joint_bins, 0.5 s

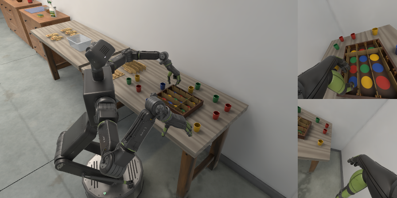R joints -11 86 57 115 91 -99 22, 349 -431 292, 0 0 -100, 100 0 0, 96, tips 15 -12 123, 21 106 124, 4 106 125, -13 107 122, -28 104 102. L joints 82 53 -76 84 101 -60 -4, 559 223 114, -13 -20 -97, -82 58 -1, 36, tips 15 -21 124, 24 -73 125, 6 -72 125, -10 -40 66, -22 -39 59. Torso joints 335. Base. Camera 88 -1054 1012, 17 77 -62, 98 -22 0

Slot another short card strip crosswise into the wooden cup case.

128 128 128 128 128 128 128 255 128 128 128 128 128 128 128 128 128 128 128 128 128 128 128 123 181 134 151 109 128 154 97 128 128 128 128 128 128 128 128 128 128 128 128 128 128 128 128 128 128 128
